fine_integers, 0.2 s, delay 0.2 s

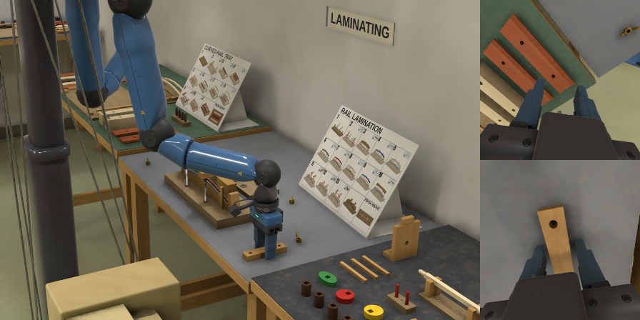R 331 -494 15, 0 0 -100, 1 -100 0, 44. L 337 431 197, 8 6 -99, -78 -62 -10, 44. Base. Camera -539 -1961 935, 44 82 -36, 88 -47 1
33090,-49353,1502,-31413,-104,-31,4377,33675,43138,19706,-27453,13310,-683,4406,0,0,0

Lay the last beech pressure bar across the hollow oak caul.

33089,-49342,1505,-31419,-146,-36,0,33672,43149,19702,-27454,13311,-681,4406,-3,-3,-1
